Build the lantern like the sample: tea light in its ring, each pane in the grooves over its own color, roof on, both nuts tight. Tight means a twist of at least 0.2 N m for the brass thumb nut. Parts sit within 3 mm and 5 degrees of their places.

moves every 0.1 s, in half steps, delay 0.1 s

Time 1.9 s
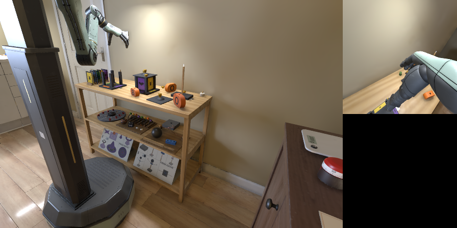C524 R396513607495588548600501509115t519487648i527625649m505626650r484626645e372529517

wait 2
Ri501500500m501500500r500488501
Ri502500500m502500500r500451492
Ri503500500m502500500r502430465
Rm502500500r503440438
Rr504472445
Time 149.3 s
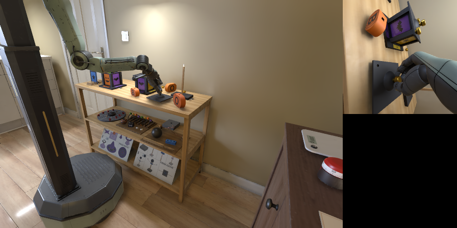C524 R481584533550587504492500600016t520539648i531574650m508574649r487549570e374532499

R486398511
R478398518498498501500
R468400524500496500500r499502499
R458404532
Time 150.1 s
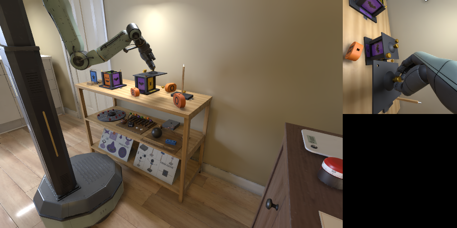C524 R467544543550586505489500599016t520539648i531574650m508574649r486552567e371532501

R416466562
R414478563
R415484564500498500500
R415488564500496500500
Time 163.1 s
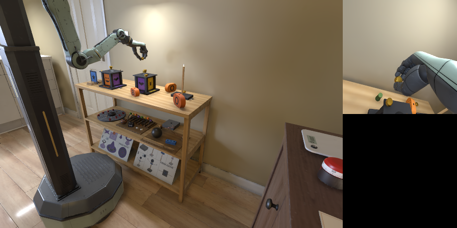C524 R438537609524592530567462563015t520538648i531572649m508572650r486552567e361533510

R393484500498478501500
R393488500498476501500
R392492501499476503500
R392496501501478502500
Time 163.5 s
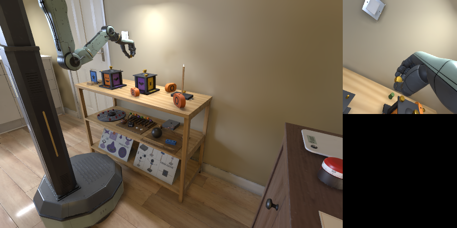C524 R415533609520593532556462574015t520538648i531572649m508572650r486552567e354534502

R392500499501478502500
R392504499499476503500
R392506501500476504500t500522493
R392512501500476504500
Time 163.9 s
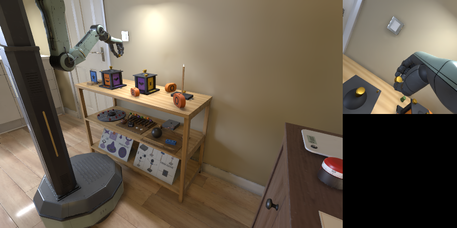C524 R391533609514593535543462582015t520538648i531572649m508572650r486552567e350534492

R393518500498476504500
R397526503490478506500
R403536504481478507500
R415548506474478506500
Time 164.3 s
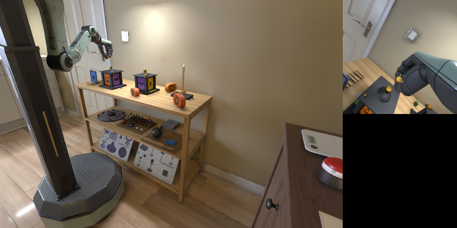C524 R368538608506595532530468590015t519538648i531572649m508572650r486552567e350533486

R432558507470480504500
R456560508469484502500
R476558507470486501500
R489548504476490503500
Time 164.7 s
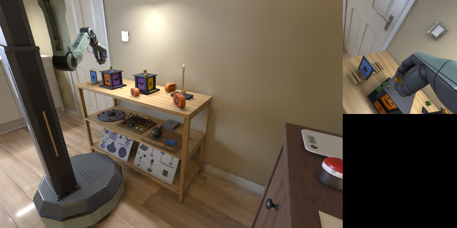C524 R355550609501599511518489598015t519538648i531572649m508572650r486552567e352534494

R497534502483492503500
R501516502491496501500
R500504500
hold
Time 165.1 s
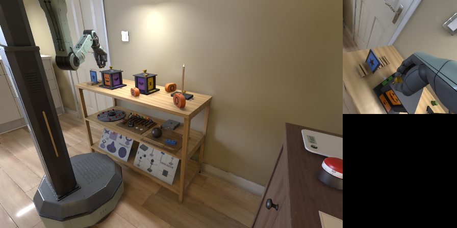C524 R355556609500600500513500599015t519538648i531572649m508572650r486552567e352534500

hold
R500500500
R501504502
R501508502
R500510500
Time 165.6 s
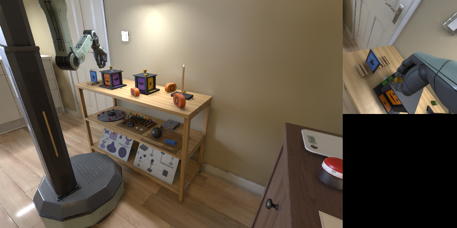C524 R355557609500600500513500599015t519538648i531572649m508572650r486552567e352534500

R500510500
R500510500
R500510500
R500510500i498491497m500487494
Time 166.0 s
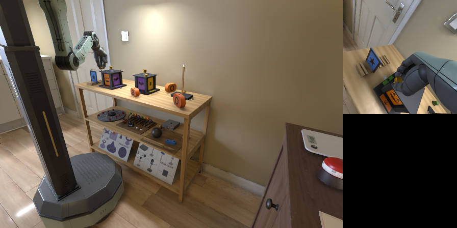C524 R355559609500600500513500599015t519538648i531572649m508572650r486552567e352534499

R500508500
R500508500
R499510498
R499510498
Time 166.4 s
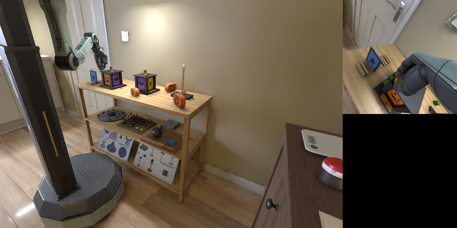C524 R355561609500600500513500599015t519538648i530572649m509572650r486552567e352534498

R500508500
R500508500
hold
R500508500498500501500
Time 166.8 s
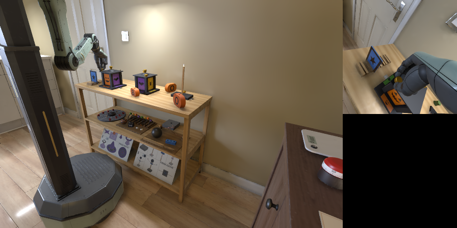C524 R355562609500600501513499599015t519538648i530572649m508572649r486552567e352534497

hold
Rt501519494i499493498m499490496
Rt500507498i500497499m500496498
R500506500t500499500i500501500m501500500
Rm500501500
R499504498
R499500498t500500499i500501500m500501500
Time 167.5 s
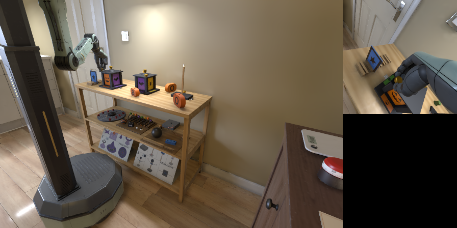C524 R355562609500600500513500599019t519535648i531573649m509573649r486552567e352534498

Rt500498500i500503500m500502500
R500496500t500496500i500504500m500504500
R498494504i499504500m500504500
R482496525t500498500i500502500m500503500
R467500547m500503500r500498505
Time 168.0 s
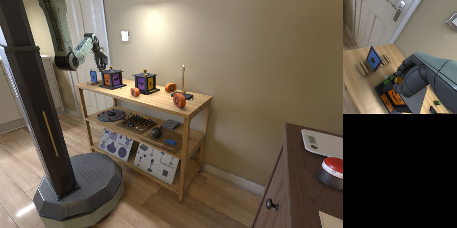C524 R354562609500600500513500599026t519532648i530577649m508577649r486552567e352534498

R496500556t501502500r500498506
R538500549t500505499
R558500508
R555500463t492504499
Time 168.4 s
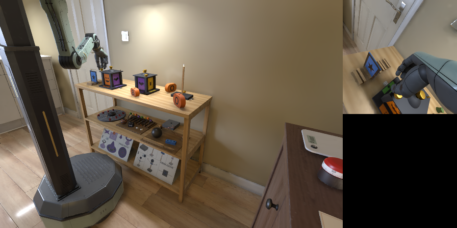C524 R353562620500600500513500599030t527530649i531578649m508580649r486550572e353534508

R515500440t491497501
R466504443t494491502
R443504487t499489503
R446504534t505492502
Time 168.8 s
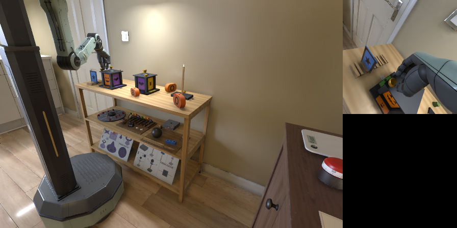C524 R357561611500600500513500599023t512537647i531578649m508580649r486550573e352534500

R488502558t507499501
R538500552t505505500
R561498508t501508499
R556500462t493508498
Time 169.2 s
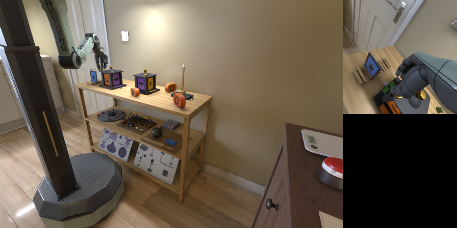C524 R353562620500600500513500599035t527525650i531578649m508580649r486550573e353534508

R517500439t490499500
R468504442t489489502
R441506484t496484503
R444508531t503484504
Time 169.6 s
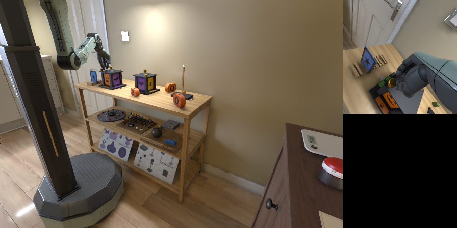C524 R358561611500600501514499599017t513543645i531578649m508580649r486550573e353534500

R487508557t509494502
R534506554t509504501
R560502511t503510499
R559500463t494512498
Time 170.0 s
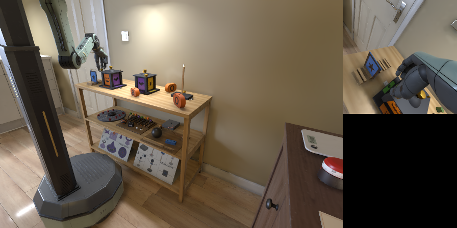C524 R353562619500600499513501599040t526520650i531578649m508580649r486550573e353534508

R520500439t490504499
R474502441t488490503
R450502478t487478506
R447500517t490466509
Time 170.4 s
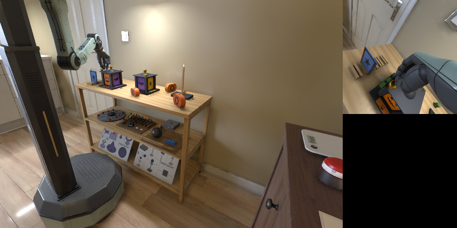C524 R357562613500600501514499599002t523558640i531578649m508580649r486550573e353534501

R483500534t495461509
R531506533t498464505
R556510500t499471503
R554512459t497477501
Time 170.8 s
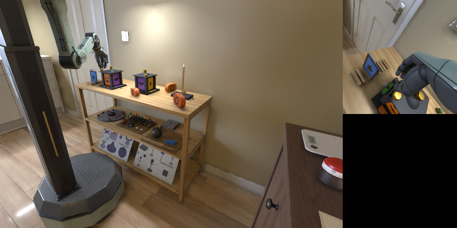C524 R353561620500600501513499599027t518534648i531578649m508580649r486550573e353534509

R515512435
R466512434t496476502
R445500486t502503500i500501500r500500501
R452500537t504517500i500502501r500499504
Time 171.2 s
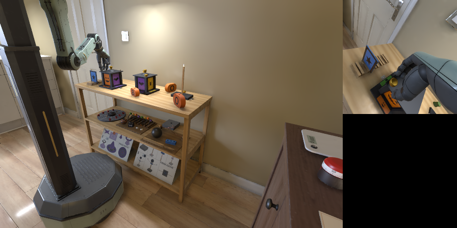C524 R357562610500600500513500599048t515512649i531578649m508580649r486550573e352534500

R493504560t504519499r500499505
R538502549r500499505
R559498505t499509499
R555498460t492506499
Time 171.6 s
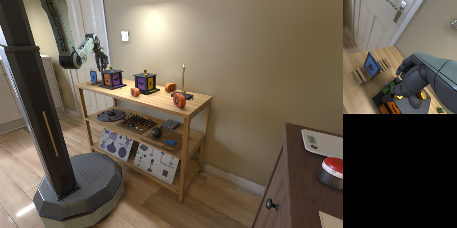C524 R353563620500600499513501599033t527528649i531580650m508580649r486548578e353534508

R515500440t490498500
R470504441t493490502
R461504462t499487503
Rt505490503
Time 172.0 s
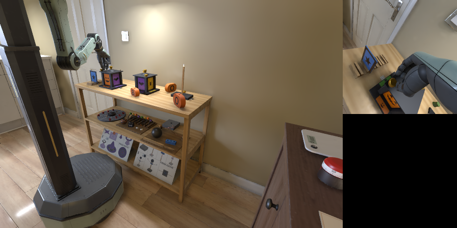C524 R357562611500600500513500599022t512539647i531580650m508580649r486548579e352534500

Rt504496501
Rt503500500
R503500498t502502500
hold
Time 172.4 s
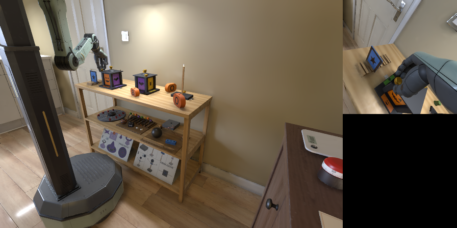C524 R355562609500600500513500599031t518530649i531580650m508580649r486548579e352534498

Rt501501500
R499500498
hold
hold
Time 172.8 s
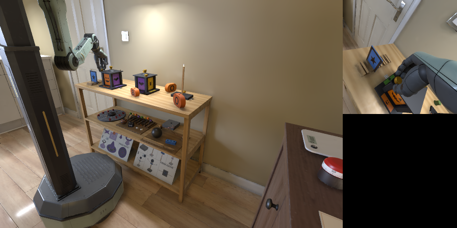C524 R354562609500600500513500599029t519532649i531580650m508580649r486548579e352534497

hold
hold
R472500503500496500500
R452500501500494500500
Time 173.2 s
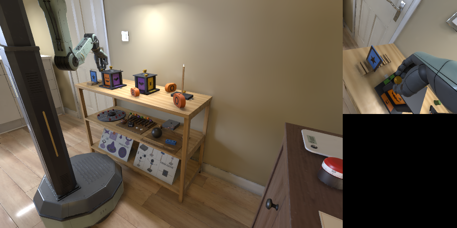C524 R355562609500600500513500599029t519532649i531580650m508580649r486548579e352534497

R487500478500492500500
R537500460500492500500
R565502485500494500500m499498500
R566502521498494501500m498489498
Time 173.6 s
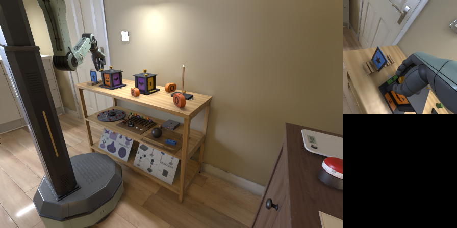C524 R352562606500600501507499600034t519532649i531580650m509590652r486548579e352534494

R523502542497494499500m499492498
R466500545499494498500i499496499m500498500
R436500510500494500500i500499500m501501500
R438498469503492501500t504505499
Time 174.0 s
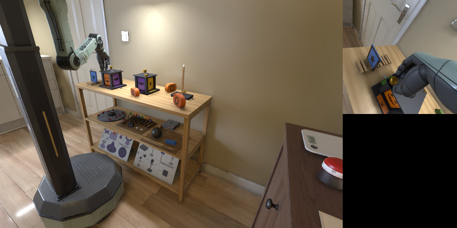C524 R357563612500600499502501600033t516528649i531580650m508579649r486548579e353534502

R485498451502492499500t506509499m500501500
R541500455500494500500t502503499
R569502494499494503500t500501500
R564504530498494501500t499499500m499488497
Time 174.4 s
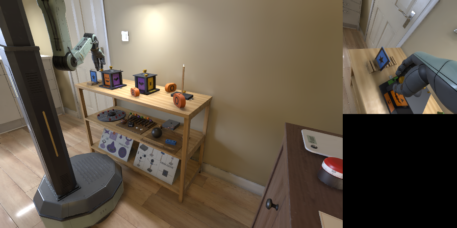C524 R352562605501600501496499600034t520533649i531580650m509591652r486548579e352534494

R520502546499494498500m499491497
R463500540499494498500i499496499m500498500
R437500503499494498500i500500499m500501500
R441500463500494500500t506505500
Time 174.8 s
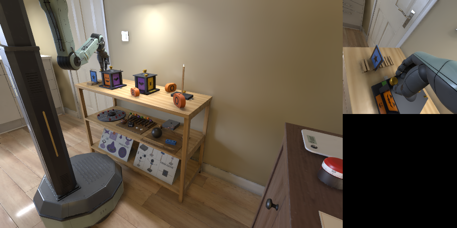C524 R356562613500600500491500600033t514528649i531580650m508579649r486548579e353534503

R489498451503494501500t508509499i500501500m500501500
R546498459501494502500t502503500
R569500499498492501500t499500500
R561502536498494501500t499499500m499488497
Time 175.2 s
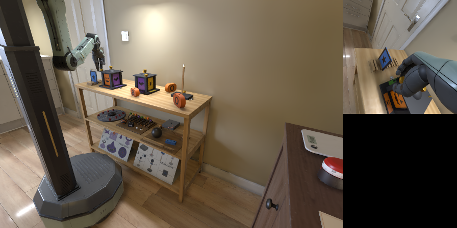C524 R353562605500600501485499599034t521533648i531580650m509591652r486548579e352534495

R515502549499496498500i498494499m499490497
R460500538499494498500m500498500
R435498497502492499500i500499500m500501501
R444498456503492501500
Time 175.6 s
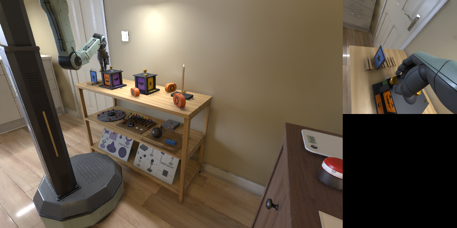C524 R356563613500600499480501598032t515528649i531580650m508579649r486548579e353534505

R493498449501494502500t509509500m500501500
R549500464500494500500t502503500
R568502509500494500500t500501500
R561504545497496499500t499499500m498488497
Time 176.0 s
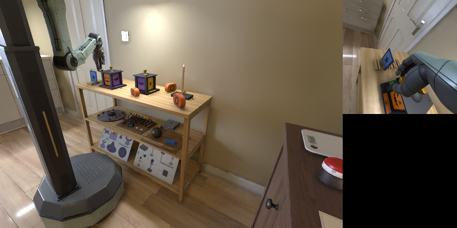C524 R352562604500600501474499596034t520533649i531580650m510591652r486548579e352534497

R513500553499496498500m499489497
R458500532500494500500i498496499m500497499
R436498487500494500500i499499500m500501501
R447498450500494500500t505504500m500502501
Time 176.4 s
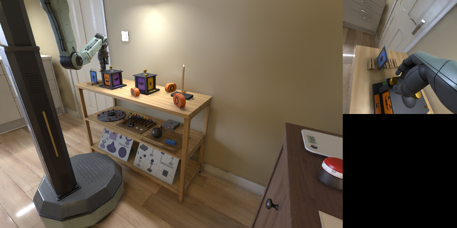C524 R356563613500600500469500595032t515528649i531580650m508578649r486548579e354534506

R497500448503494501500t509508499
R553500471501492502500t502503500
R568500518498492501500t500501500
R554504552497494499500m499489497
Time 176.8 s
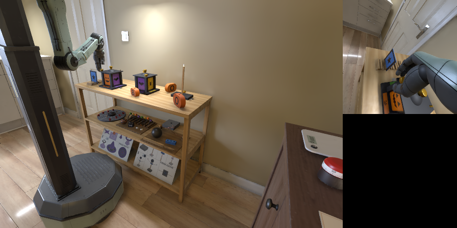C524 R353562604500600501463499593034t521533648i530580650m509590652r486548579e352534499

R504500551499496498500i499496499m499490497
R451498524500494500500m500498499
R437498479502494499500m500501500
R454498446500494500500
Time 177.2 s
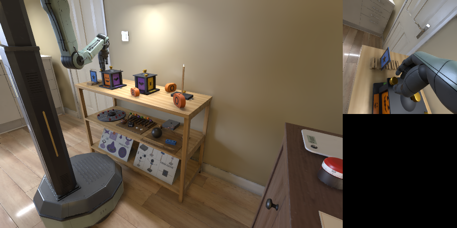C524 R355563613500600499459501591032t515528649i531580650m508578649r486548579e355534508

R504498449500494500500t510508500
R550500475501494502500t503502499
R540504509t501500500
R512506532497494499500t499499500m498489498
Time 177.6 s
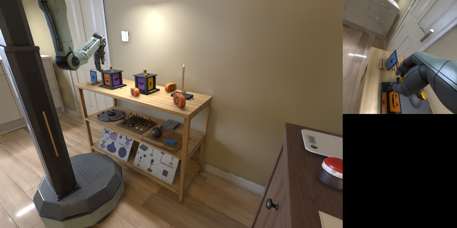C524 R353562604500600501454499589033t520533649i531580650m510590652r486548579e353534501

R498502524499468498500m499488497
R495498508500440500500
R498498501500448500500m500500501
R501498502500476500500m500502501
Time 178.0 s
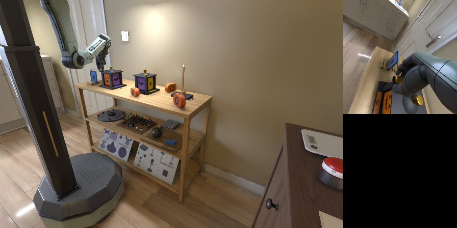C524 R354563608500600500434500575028t520532649i531580650m508578649r486548579e356533511

hold
Rm500501500
R502500499500500500500
hold
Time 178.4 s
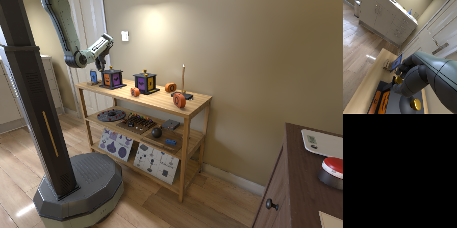C524 R355562609500600500426500567029t520532649i531580650m508580650r486548579e357533514

Rt500503500i500498500m500497500
R500500500t500505500i500495500m500495500
Rt500505500m500495500
Rt500505500i500495500m500494500
